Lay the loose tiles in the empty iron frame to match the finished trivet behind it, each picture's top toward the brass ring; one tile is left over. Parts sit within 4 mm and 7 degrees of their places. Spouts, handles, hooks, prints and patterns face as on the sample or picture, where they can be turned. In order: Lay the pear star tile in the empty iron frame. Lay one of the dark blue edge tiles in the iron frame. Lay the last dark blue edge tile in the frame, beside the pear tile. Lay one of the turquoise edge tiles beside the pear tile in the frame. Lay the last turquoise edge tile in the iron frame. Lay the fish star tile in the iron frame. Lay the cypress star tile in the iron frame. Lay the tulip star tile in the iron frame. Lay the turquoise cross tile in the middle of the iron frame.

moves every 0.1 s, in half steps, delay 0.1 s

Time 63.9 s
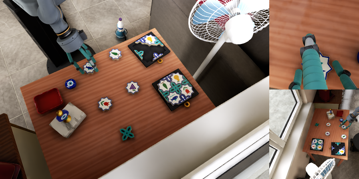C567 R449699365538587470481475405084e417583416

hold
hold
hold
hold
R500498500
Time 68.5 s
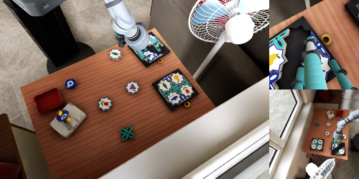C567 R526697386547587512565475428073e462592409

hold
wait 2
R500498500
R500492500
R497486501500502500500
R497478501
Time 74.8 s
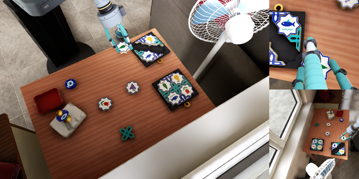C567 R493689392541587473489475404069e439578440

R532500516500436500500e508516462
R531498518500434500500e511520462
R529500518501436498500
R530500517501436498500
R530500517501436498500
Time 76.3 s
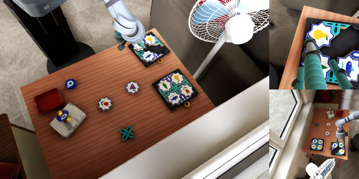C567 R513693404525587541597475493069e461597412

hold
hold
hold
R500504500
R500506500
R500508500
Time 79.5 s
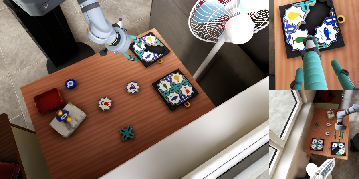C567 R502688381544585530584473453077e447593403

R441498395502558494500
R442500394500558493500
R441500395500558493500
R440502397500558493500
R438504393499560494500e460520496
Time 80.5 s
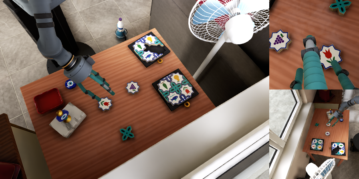C567 R470690325557577471495468405077e424596392

R491502480497512501500
R498502492499504502500
R501500498
hold
hold
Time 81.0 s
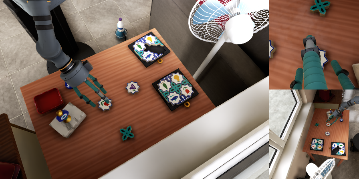C567 R467691319554576464484467407077e424597392

hold
R512506493500500500507
R521514485
R522520484
R517520485e509526494
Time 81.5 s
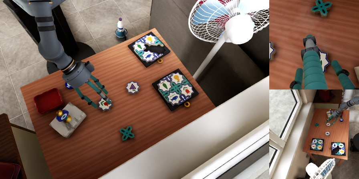C567 R469692318554576464484467407081e425599390

R509520494e504528500
R503520499498500499500e501518498
R500516500e498514499
R500512500e500508500
R500504500
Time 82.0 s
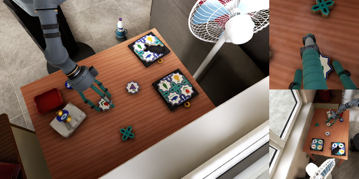C567 R471698316554576464484467407084e426604389

hold
hold
R500500500500500500475
hold
hold
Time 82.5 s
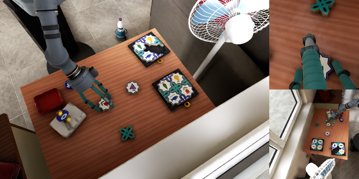C567 R472698316554576464484467407077e426605389

hold
hold
hold
R500498500
R500494500
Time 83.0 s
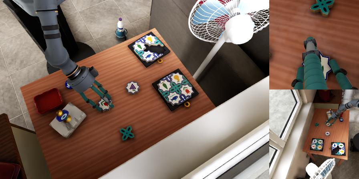C567 R472698316554576464484467407069e426605389

R500488500
R502478501
R506470506500502500500
R516468520500506500500
R531468537502510501500
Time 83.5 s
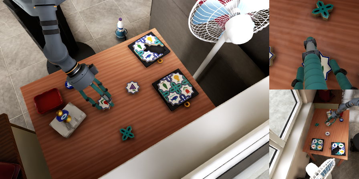C567 R472693317553576463482467407069e427601390

R548474555500514500500
R563482569500518500500
R569492578499520502500e546484584
R575498584501522503500e549492591
R575500587502524501500
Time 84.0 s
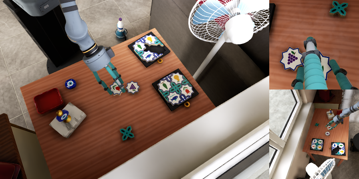C567 R487688335547576455468467411069e435593407

R575500584500524500500
R578502586500522500500
R576502585500524500500
R576500585500524500500
R575500587500522500500
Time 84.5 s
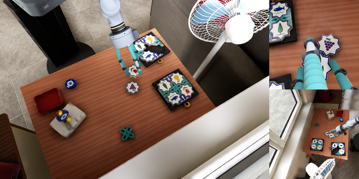C567 R508688359536576446449468420069e449593429

R575502587500522500500
R575504584500522500500
R577506583500522500500
R574510581500522500500
R566512571498518499500
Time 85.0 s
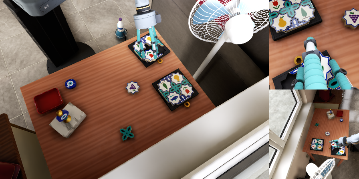C567 R528689383523577440433468433069e466596446

R555512562499514497500
R537510543501510498500
R521506523501506498500
R511502509
R504500505500500500500
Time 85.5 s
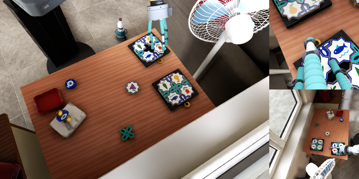C567 R539692395517576438426469441069e477604454

hold
hold
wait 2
R498500499
R498504499
R500506500
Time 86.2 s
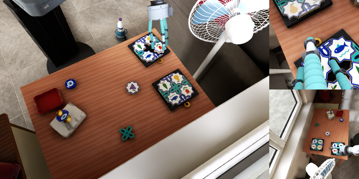C567 R539692395517576438426469441069e478604455

R500508500
R499508502
R499508502
R500508500
R500510500
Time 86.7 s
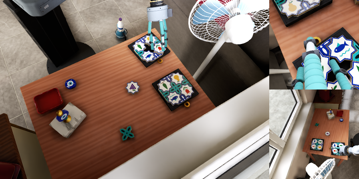C567 R538694395517576438426468441069e478606455

R500510500
R502508501
R502504501
R500502500
hold
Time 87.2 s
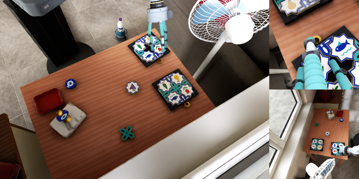C567 R539696395517576438426468441069e478607455

hold
hold
R500500500500500500510
R500500500500500500508
hold
hold
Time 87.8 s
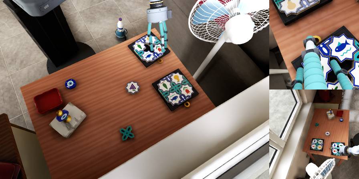C567 R538696395517576438426469441077e478607455

R502498501
R500494500
R498486499
R498478496
R495474485
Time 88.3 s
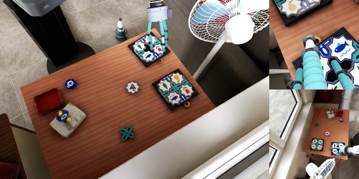C567 R538694395517576438426469441077e478606455

R486474467
R476478444
R467484422502498501500
R462490404
R457496396503498499500
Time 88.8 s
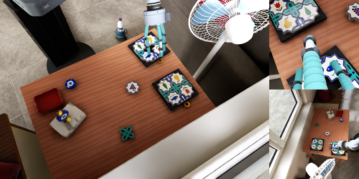C567 R533688381517577438426468440077e475600448

R456500395503498499500
R454502394502498501500
R455500393502498501500
R455500393
R457502394503498499500
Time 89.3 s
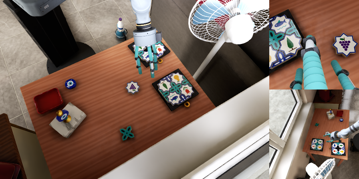C567 R521688352518578440428469438077e469598428

R457502396
R457500394502498501500
R457500394502498501500
R456500391503498499500
R457504394
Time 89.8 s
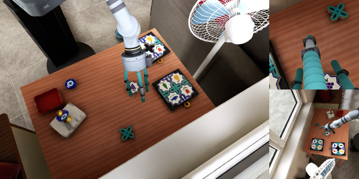C567 R510689322518579442429470437077e464597405

R455506393501498498500
R457510394502498501500
R460510400502498501500
R464512415501498498500
R474508438
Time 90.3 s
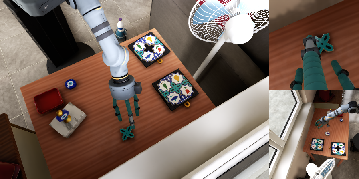C567 R499691294518581444430470435077e456601379

R483506460
R491504480500498500500
hold
R501498498
hold
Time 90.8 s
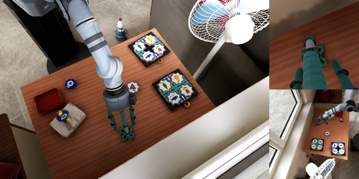C567 R495692287519581444431471434077e452605371

hold
R503504492500500500486
R504510483
R505512482
R505512484
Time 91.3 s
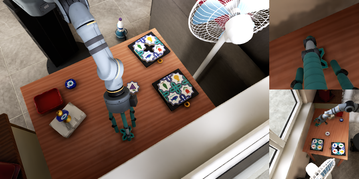C567 R496694284519581444431471434067e451608369

R506514487
R503516488
R502518494
R501518498
R501514498
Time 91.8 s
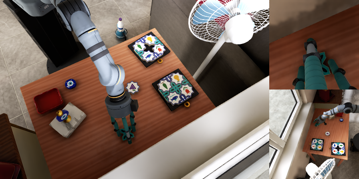C567 R497698282519581444431471434063e452613367

R500510500
R500506500
hold
hold
hold
R500500500500500500474
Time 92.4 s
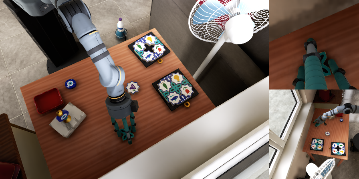C567 R497700282519581444431471434063e452615366

hold
hold
hold
hold
hold
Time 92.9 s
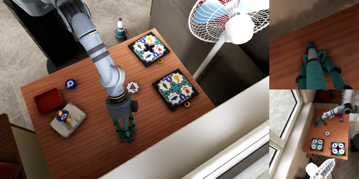C567 R497700282519581444431471434047e452615366

hold
hold
R500496500
R500490500
R499482502
R500474504
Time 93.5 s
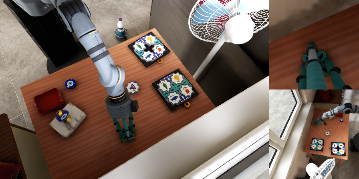C567 R497699281519581444431471434046e452614367

R500466519500502500500
R498464539500506500500
R498468565500508500500
R497476593499512502500
R494486613501514503500
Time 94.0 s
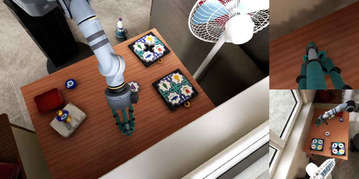C567 R497691290518580443428471436046e453603374

R495494623501516503500
R494500627501516503500
R493502629501516503500
R492504630502518501500
R491506628502518501500
